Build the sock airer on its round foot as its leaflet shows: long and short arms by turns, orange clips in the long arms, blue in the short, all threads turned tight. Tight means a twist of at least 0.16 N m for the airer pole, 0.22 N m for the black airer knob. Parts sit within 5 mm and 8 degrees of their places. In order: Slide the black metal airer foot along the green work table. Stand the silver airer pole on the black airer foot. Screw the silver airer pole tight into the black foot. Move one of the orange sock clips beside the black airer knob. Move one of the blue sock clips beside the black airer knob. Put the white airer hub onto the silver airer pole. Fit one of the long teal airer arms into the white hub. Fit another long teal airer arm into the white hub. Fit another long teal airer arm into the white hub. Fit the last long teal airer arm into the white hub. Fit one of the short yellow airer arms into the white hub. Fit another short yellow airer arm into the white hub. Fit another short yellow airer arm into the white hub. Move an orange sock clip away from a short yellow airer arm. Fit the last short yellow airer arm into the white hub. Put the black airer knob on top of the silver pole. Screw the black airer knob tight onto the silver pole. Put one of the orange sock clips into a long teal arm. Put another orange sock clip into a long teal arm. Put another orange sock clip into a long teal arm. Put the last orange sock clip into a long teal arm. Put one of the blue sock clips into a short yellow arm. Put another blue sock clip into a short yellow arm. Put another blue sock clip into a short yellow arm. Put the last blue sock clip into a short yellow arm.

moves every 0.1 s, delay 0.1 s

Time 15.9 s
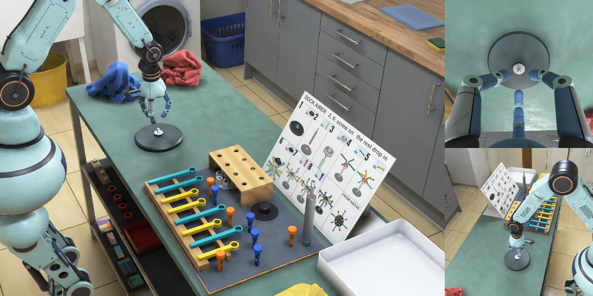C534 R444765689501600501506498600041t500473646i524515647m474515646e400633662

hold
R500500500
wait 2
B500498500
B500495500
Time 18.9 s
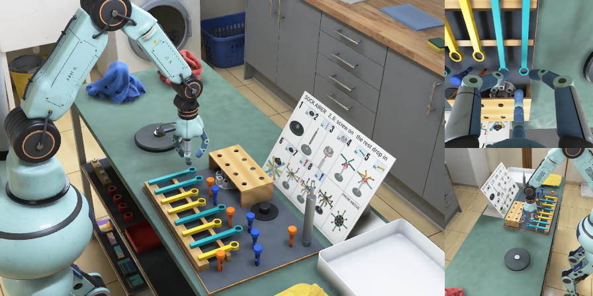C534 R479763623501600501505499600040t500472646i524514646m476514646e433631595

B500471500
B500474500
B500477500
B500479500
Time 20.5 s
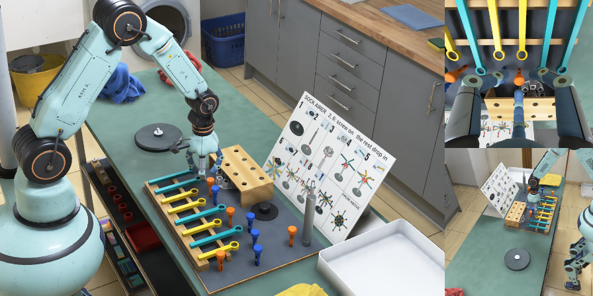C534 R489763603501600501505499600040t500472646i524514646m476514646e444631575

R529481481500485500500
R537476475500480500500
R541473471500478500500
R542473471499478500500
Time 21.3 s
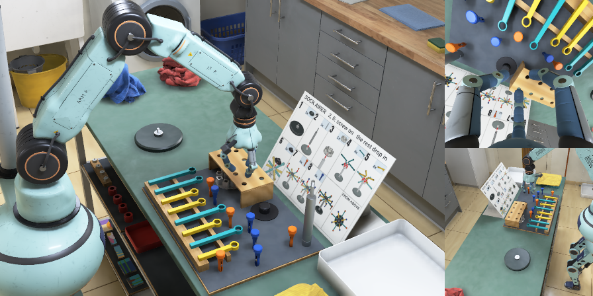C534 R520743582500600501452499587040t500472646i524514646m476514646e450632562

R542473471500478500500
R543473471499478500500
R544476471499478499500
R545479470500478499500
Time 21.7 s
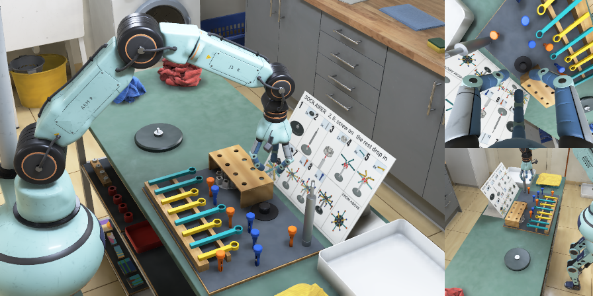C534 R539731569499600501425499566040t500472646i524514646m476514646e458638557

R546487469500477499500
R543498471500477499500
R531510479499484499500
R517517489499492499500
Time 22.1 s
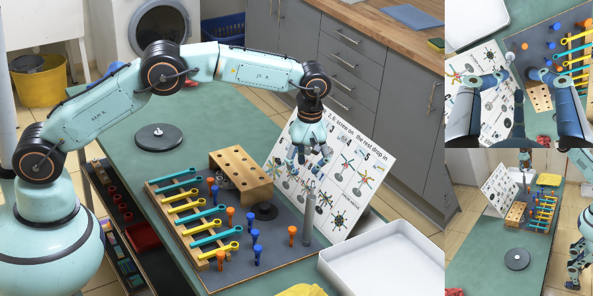C534 R558725556499600501407499537040t500472646i524514646m476514646e472654551

R507512496500497500500
hold
hold
R500500501500500499500
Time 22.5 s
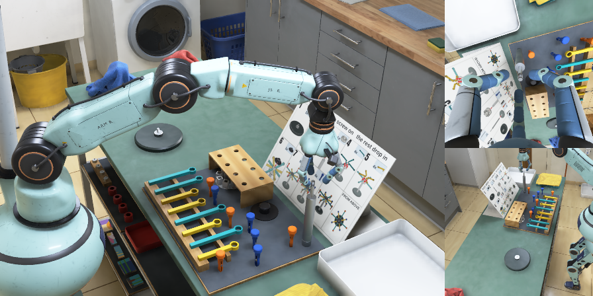C534 R563730553499600500405499530040t500472646i524514646m476514646e476661550

hold
hold
hold
R498522501
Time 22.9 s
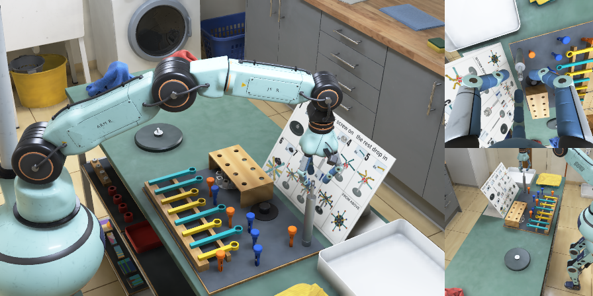C534 R563730553500600500405500530040t500472646i524514646m476514646e476660550

R497543501
R498546501
R500537500
R500525500
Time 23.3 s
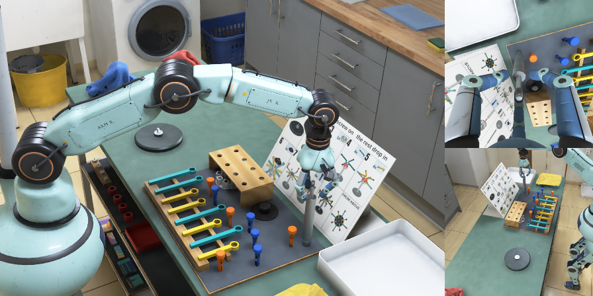C534 R562744553500600500405500530040t500472646i524514646m476514646e477662550

R500514500
hold
hold
R500500500
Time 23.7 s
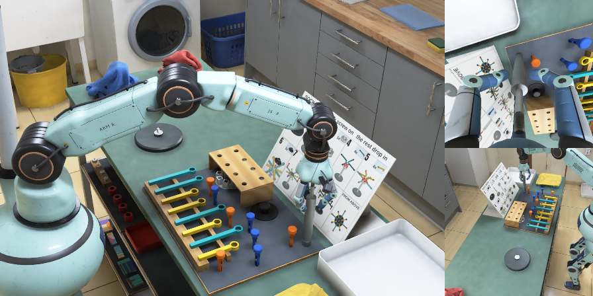C534 R562751553500600500405500530040t500472646i524514646m476514646e478665550

hold
Rt500504500i496498500m503498500
hold
Ri496498500
Rt500504500i496497500m503498500
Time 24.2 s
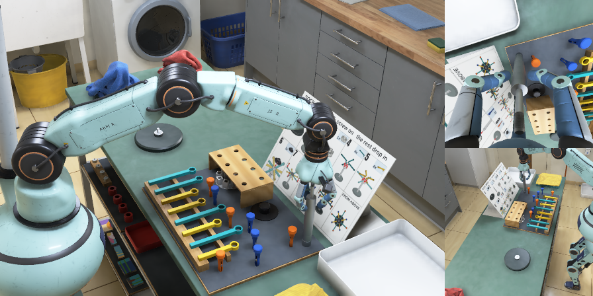C534 R562751553500600500405500530033t500476646i521513646m478512646e478665550

Ri496497500m503498500
Rt500504500i496497500
Rt500504501i496498500m503498501
Rt500501501i499500500m503499501
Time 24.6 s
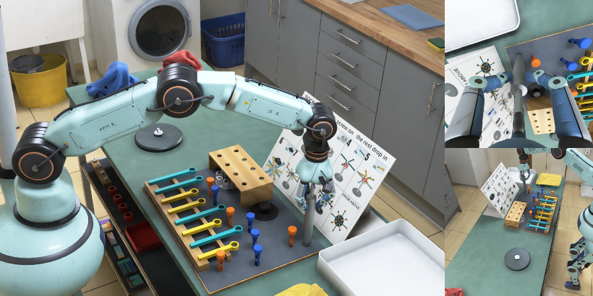C534 R562751553500600500405500530026t500479646i518510647m481510646e478665550

Rt500498500m504498500
Ri501500500m505498500
Rm505497500
Rt500507497i492495496m507496496
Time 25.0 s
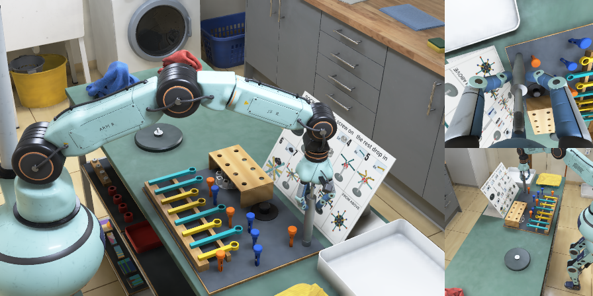C534 R562751553500600500405500530024t500478647i518511647m485509647e478665550

Rt500520491i476486486m521488486
Rt500528484i466481474m530483474
Rt500525486i469482477m528484477
R500499500499501500500t500522489i473483481m525486482
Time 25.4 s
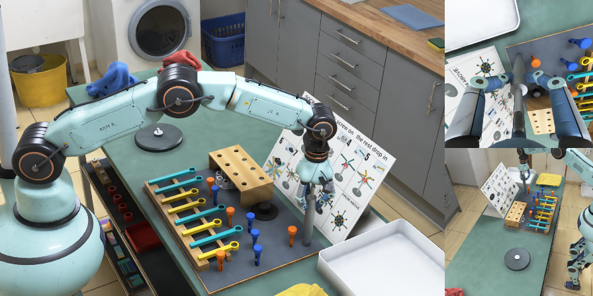C534 R562751553500600500405500530019t500482645i516510646m487507645e478665550

Rt500521489
R500499500500500500500
hold
hold
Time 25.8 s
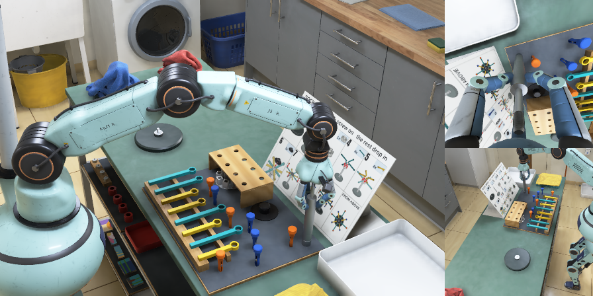C534 R562751553500600500405500530019t500481646i516510646m487507645e478665550

R499489500
R499477500
R500466500500498500500
R498462503500495500500t500524486i470481477m528485478
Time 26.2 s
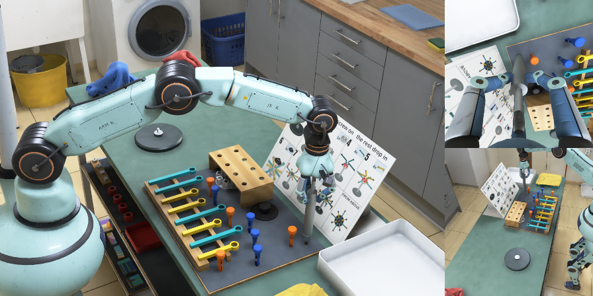C534 R562744553500600500405500530019t500481646i516510646m487507645e477663550

R488462515500491500500t500527484i467479473m531483475
R475468529500488501500t500530482i464477469m534482471
R466480540500487500500
R462493546500488500500
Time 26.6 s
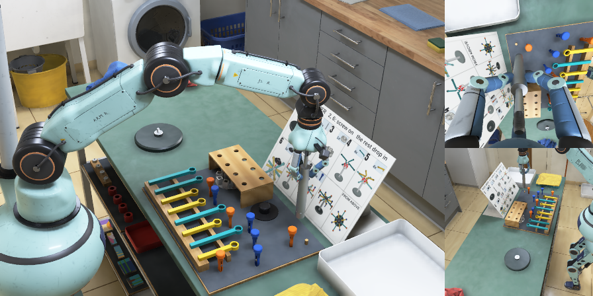C534 R555730562500600500401500516018t500482645i516510646m488507645e471653553

R461499547500489501500
R460500548500488501500
R459500548500488501500
R459499548501488501500
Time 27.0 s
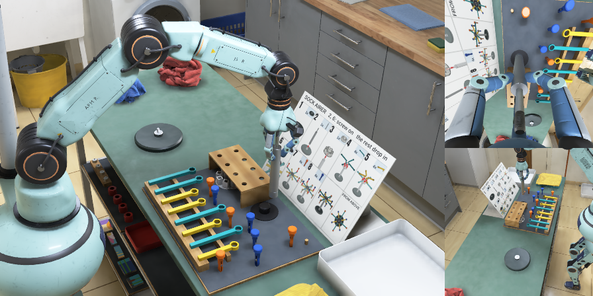C534 R537730583500600499400500498018t500482645i516510646m488508645e459640562

R460499548501489501500
R460500547500489500500
R461500547500488500500
R461499547501488501500
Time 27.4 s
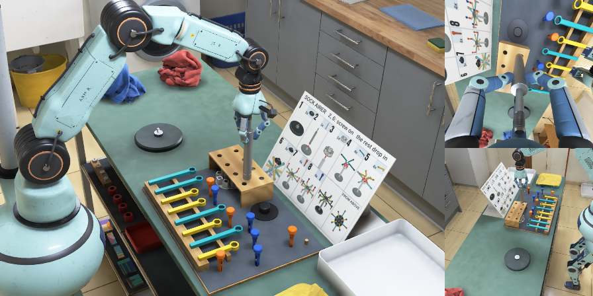C534 R519730604501600499402500480018t500482645i516510646m488508645e448633569

R461499547501489501500
R460500548500489501500
R460500548500489501500
R459500548501488501500
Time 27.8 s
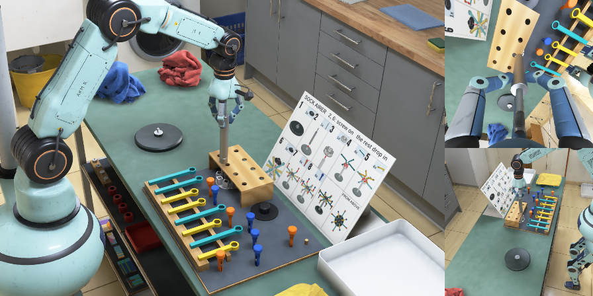C534 R502730625500600499407500463018t500482645i516510646m488508645e440630577

R460501547501488500500
R461502547501489500500
R460504548501489501500
R460506547500488501500
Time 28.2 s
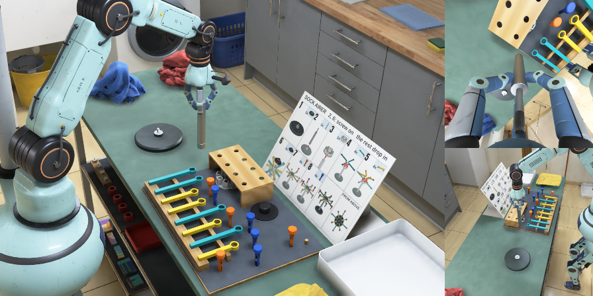C534 R484731646500600500415500447018t500482645i516510646m488508645e433630585

R461507547500488500500
R461507547501489500500
R461507547501489501500
R460507547501488501500
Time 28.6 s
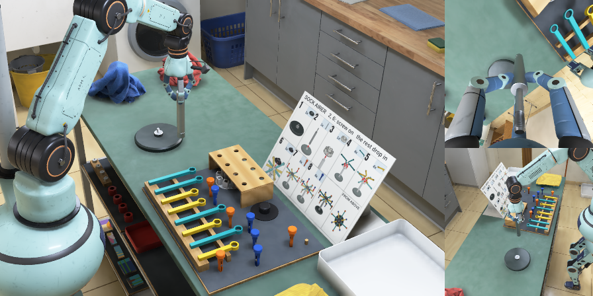C534 R467734666500600500425500433018t500482645i516510646m488508645e429634596

R461508547501488500500
R464507543501489500500
R471505535501492500500t500529481i464477468m533482472
R479503524501494500500
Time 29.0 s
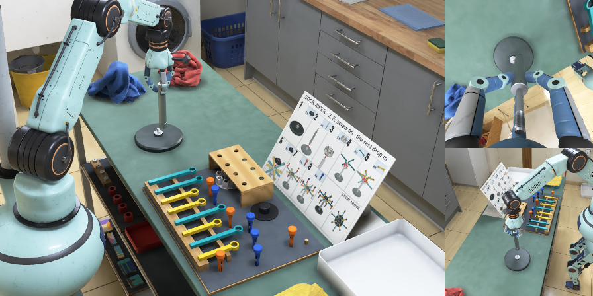C534 R450737686500600500438500422018t500482645i516510646m488508645e423642608

R490501512
hold
R500499500
hold
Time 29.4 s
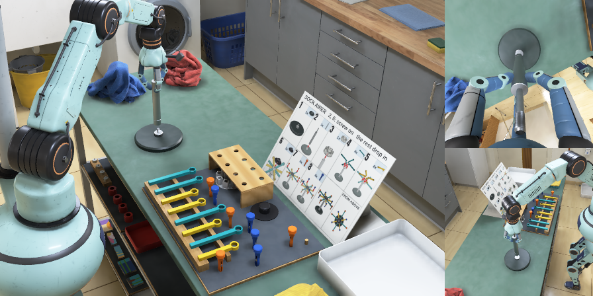C534 R446738690500600500441500419018t500482645i516510646m488508645e421646613

hold
R502504500
R503509499499500500500
R502508499
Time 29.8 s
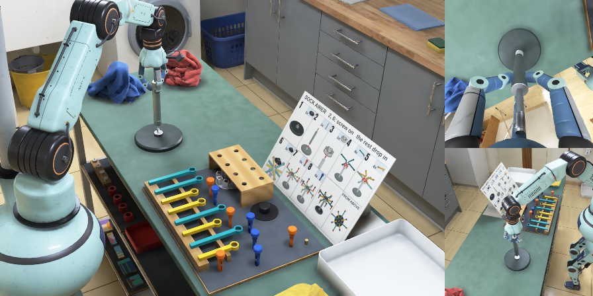C534 R447739690500600500441500419018t500482645i516510646m488508645e421646613

R500504500
hold
R500500500
hold
hold
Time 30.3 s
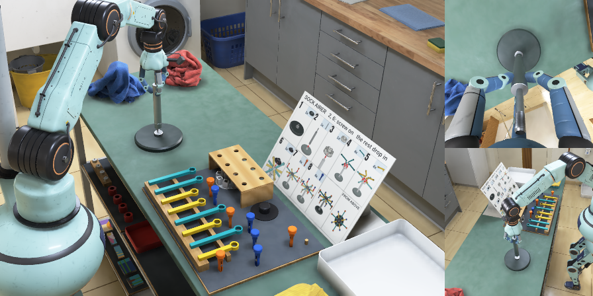C534 R447741690500600499441500419018t500482645i516510646m488508645e421647614

Rm533483473
R499502500
R499504500
R500505500
R500505500
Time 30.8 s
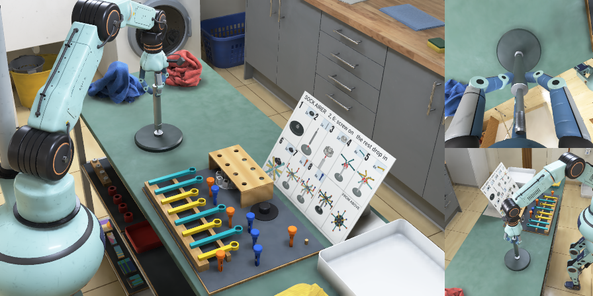C534 R447742690500600499441500419018t500482645i516511646m488508645e421648614

R500505499
R500505500
R500505500
R500504500
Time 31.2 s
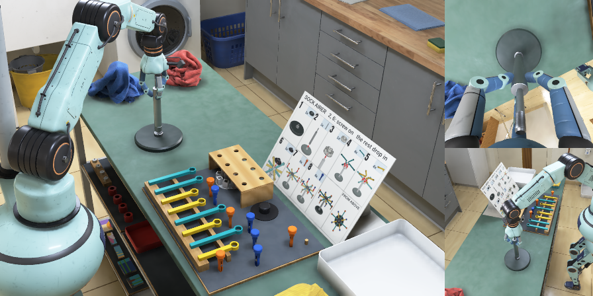C534 R447745690500600499441499419018t500482645i516511646m488508645e422648615

R502499500
hold
hold
R502499499
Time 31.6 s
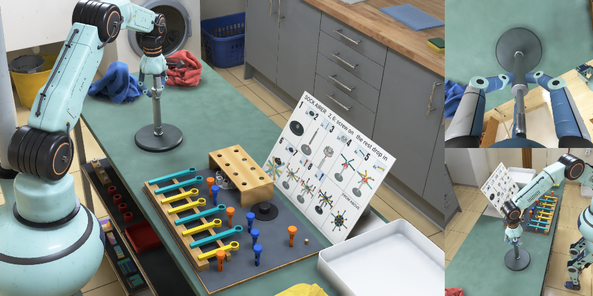C534 R446745691500600499441499419018t500483645i515511646m487508645e421649615

hold
hold
R503499499500507500500t499526484i467476471m532485476
R503499499500518500500t499522488i472478477m527488482
R503499499500533500500t499519490i475480481m523490486
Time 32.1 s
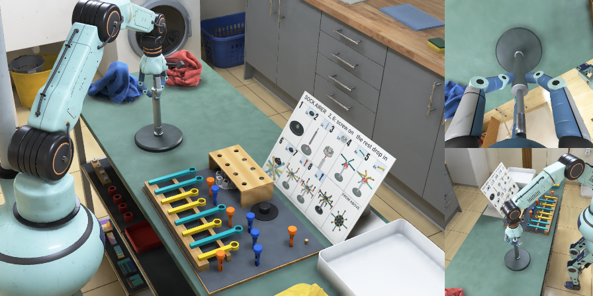C534 R446745691500600499438499422018t500483645i515511646m487508645e421649615

R503499499500546499500t499517492i478482484m520492489
R502499499499552499500t499515493i479483486m518493490
R502499499499553500500t499514493i481484487m517493491
R502500499500554500500t499514494i482485488m516494492
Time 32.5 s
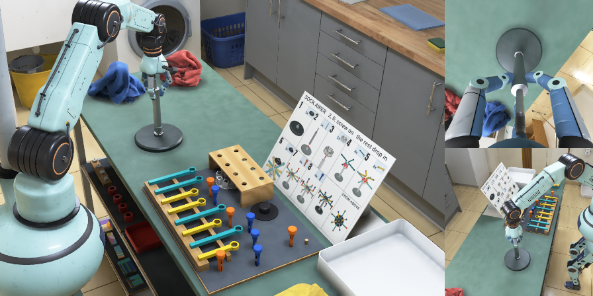C534 R446745691500600500404500472019t500482645i516511646m487509646e421648615

R502500498500554500500t499513494m515494492
R501500498499554500500t499512494i482485488
R501500499499554500500t499512494i482486489
R500500499499554500500t499512494i483486489
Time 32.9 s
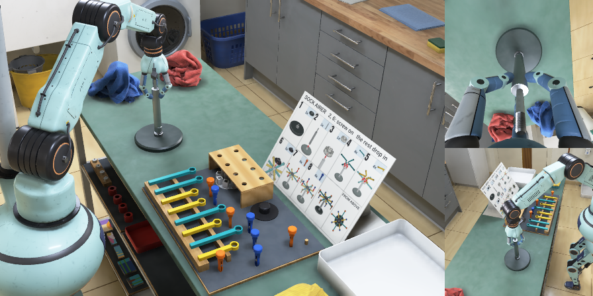C534 R447745691500600500413500550020t500482646i516511646m487509646e422648615

R500500498499554500500t499512494m514494493
R500500499500552500500
R499500499500553500500t499512494i483487489
R499500499500553500500t499512494m513495493
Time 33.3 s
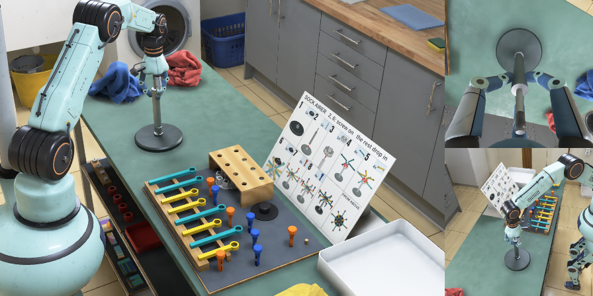C534 R447745691500600500476500597020t500482646i517510646m487509646e422648615

R499500500499553500500t499512494
R499500500499553500500t499512495m513494494
R499500501500552500500
R499500501500553500500
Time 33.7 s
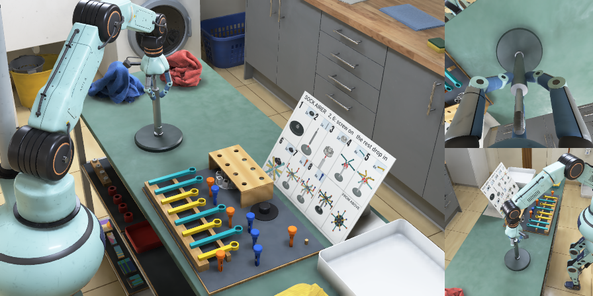C534 R447745690500600499553501585020t500482646i517510646m487509646e422649615

R499500501500553500500
R499500502500553500500t499513494i483489490
R499500502500553500500
R500500502500554500500
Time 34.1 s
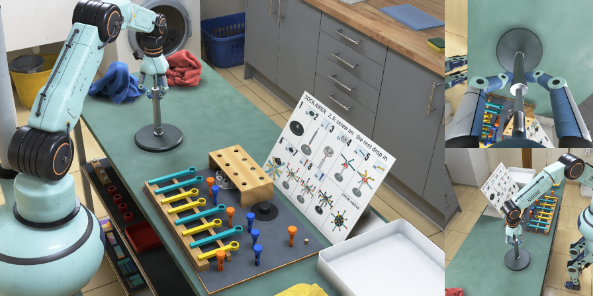C534 R447745690500600499598500521020t500481646i516510646m487509646e422649615

R500500502500554499500
R501500502500553499500
R501500503501552500500
R502500502500553500500
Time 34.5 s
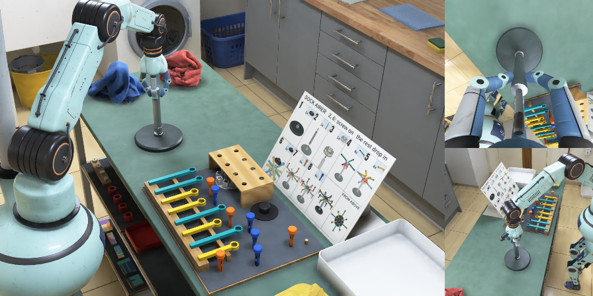C534 R446745690500600499583499444020t500482646i516511646m487509646e422648615

R502500502500554499500
R502500502500553499500
R502500501500549499500
R503500501500531500500t499512494i483487490m514494493
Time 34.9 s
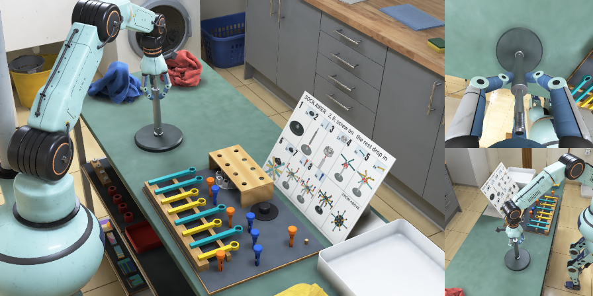C534 R446745690500600500517500402020t500482646i516511646m486509646e421648615

R503500501500511500500
Rt499512494
Rt499512494
Rt499509496i487490493m511495495
R502500500500497499500t500503499i496497498m504498499
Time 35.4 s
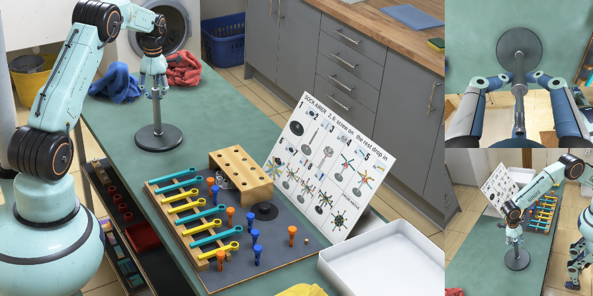C534 R446745690499600500490499401020t500482646i516511646m486509647e422649615

R501500500500495499500t500499500i501500500m499500500
R501501500500493500500t500497500i503501500m497502500
R501501500500490500500t500495500i504502500m496503500
R501501500500481500500t500494500i506502500m493504499
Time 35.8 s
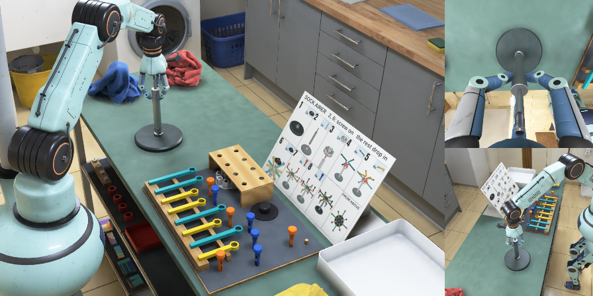C534 R446745690500600499496499400024t500480646i517513647m484510647e421648615

R500500500501470500500t500496500i504501500m493504499
R500500500501458500500i502499500m496502500
R500500500500449500500m499500500
R500500500500446500500
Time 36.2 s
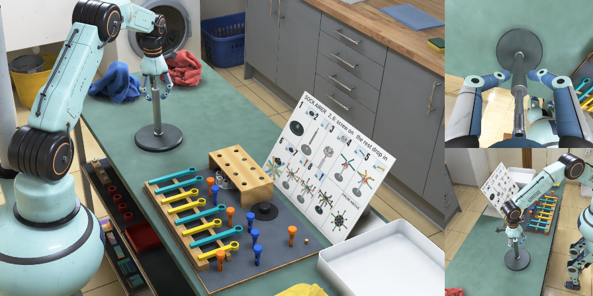C534 R446745690500600500539500408036t500475646i522514647m478514646e421648614

R500500500501445500500
R500500500501444500500
R500499500500444500500
R500500500500444500500
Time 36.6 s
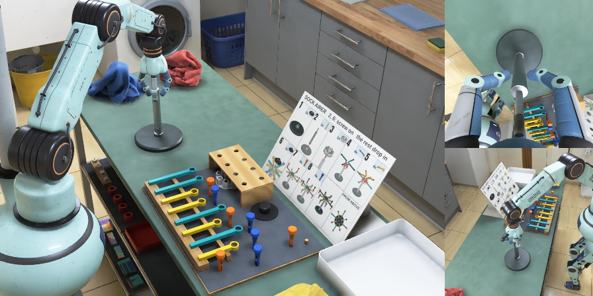C534 R446746690500600500594500467035t500475646i522513646m478513646e421648614

R500500500500444500500
R501500500500444501500
R500500500500444501500
R500500500501444500500
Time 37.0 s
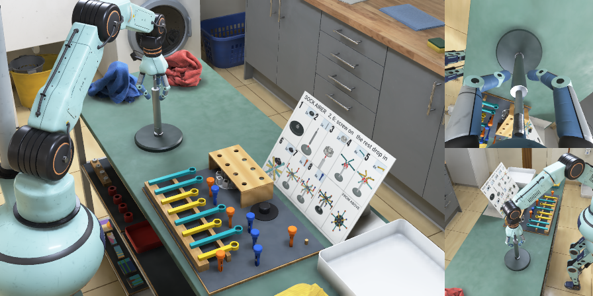C534 R446745690500600500587500549035t500475646i522513646m478513646e421648615

R500500500501444500500
R500500500500444500500
R500500500500445500500
R500500500500444500500
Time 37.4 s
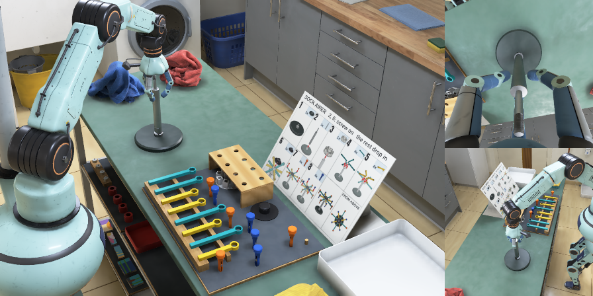C534 R446745690500600500521500598035t500475646i522513646m478513646e422648615

R500500500500444500500
R500500500501444500500
R500500500501443500500
R500500500500444500500
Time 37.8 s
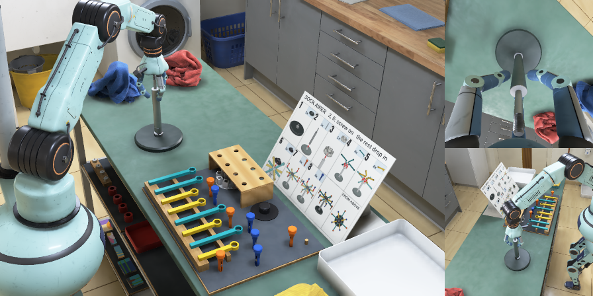C534 R446745690500600500441500581035t500475646i522513646m478513646e421648615

R500500500500445500500
R500500500500444500500
R500500500501444500500
R500500500501444500500
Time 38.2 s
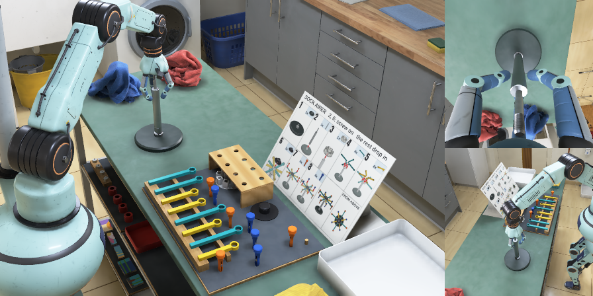C534 R447745690500600499400500509035t500475646i522513646m478513646e421648615

R500500500500444500500
R500500500500443500500
R500500500501448500500
R500500500501468500500
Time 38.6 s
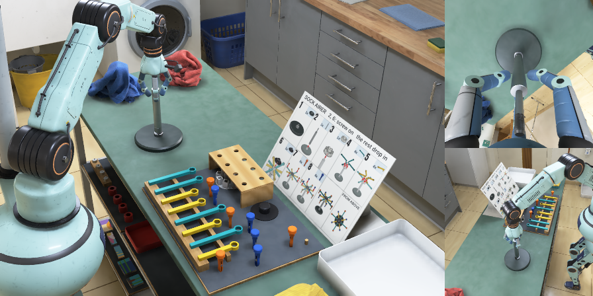C534 R446745690500600499428499431035t500475646i522513646m478513646e421649615

R500500500500489500500
hold
R500500500500500500500
hold
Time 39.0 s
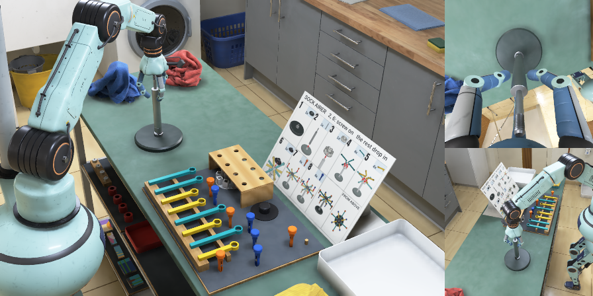C534 R446745690500600500450500413035t500475646i522513646m478513646e421648615

Rt500504500i496498500m504498500
R500500500500502500500
R500500500500505500500i496498500m504498500
R500500500500509500500t500504500i496498500m504498500
R500500500500515500500i496498500m504498500
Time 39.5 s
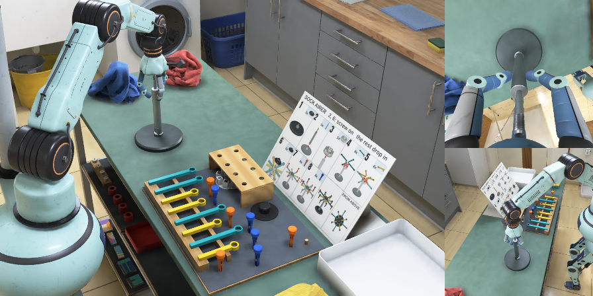C534 R446745690500600500448500415027t500479646i519511647m481511646e421648615

R500500500500530500500t500504501i496497500m504498500
R500500500499545500500t500501500i497498499m502498499
R500500500499553500500t500505497i490496495m508494495
R500501500500553500500t500510494i484493491m513490492
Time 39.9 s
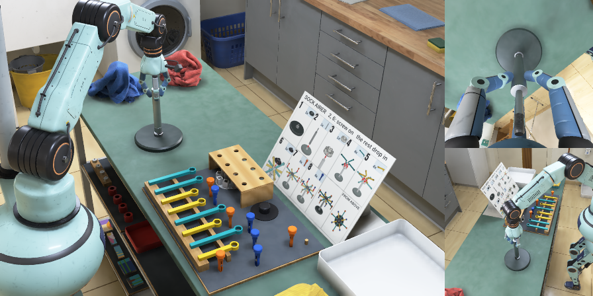C534 R447745690500600500416500446023t500481647i517509647m484511647e422648615

R500500500500554500500t500512494i483493491m515490491
R500499500499554500500
R500499501499554500500
R500499500500554500500
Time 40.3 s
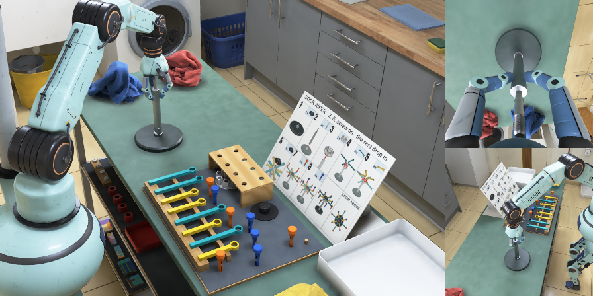C534 R446746690500600500403500524020t500482646i516508646m484510646e422648615

R500499500500555500500
R500499500499554500500
R500499500499554500500
R500499500500553500500
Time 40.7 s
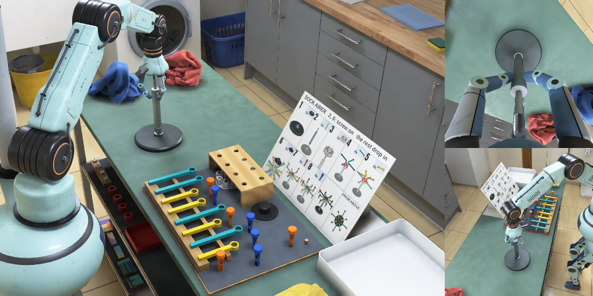C534 R446746690500600499451500587020t500482646i516508646m485510646e422649615

R500499500500553500500
R500499500499554500500
R500499500499555500500
R500499500500554500500
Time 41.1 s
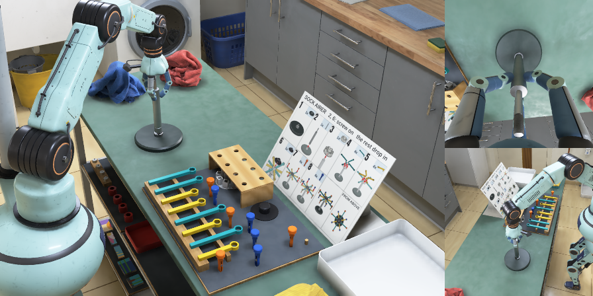C534 R447746690500600499530501595020t500482646i516508646m485509646e422649615

R500499500500554500500
R499499500500554500500
R499499500499553500500i483494492m514490492
R500499500499554500500
